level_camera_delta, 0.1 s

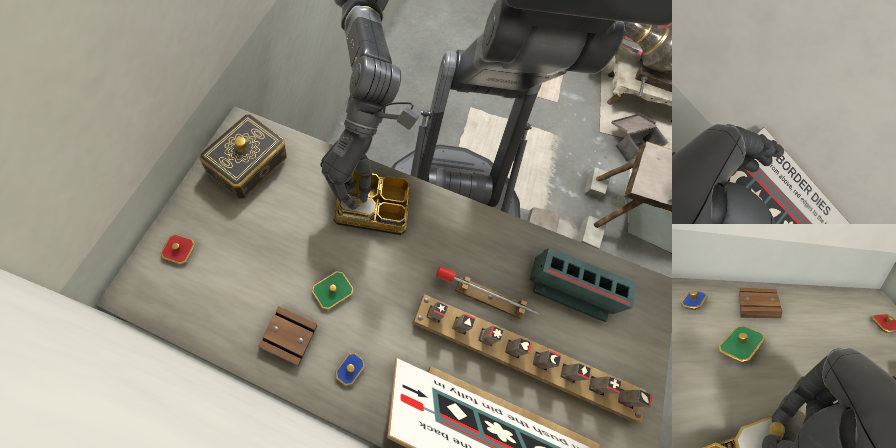R 58 710 363, 27 90 -34, -79 1 -61, 3, tips 16 32 124, 16 57 126, 6 44 65, -10 42 58, -22 41 53. L 623 475 145, -99 -1 -13, -13 4 99, 96, tips 15 12 123, 21 -106 124, 4 -106 125, -13 -107 122, -28 -104 102. Base. Camera 1580, 2 91 40, 100 -3 0

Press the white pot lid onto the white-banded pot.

R501506501500500500497t501507498i501493498m500500500r500500500l500500500 L500500500 B500500500
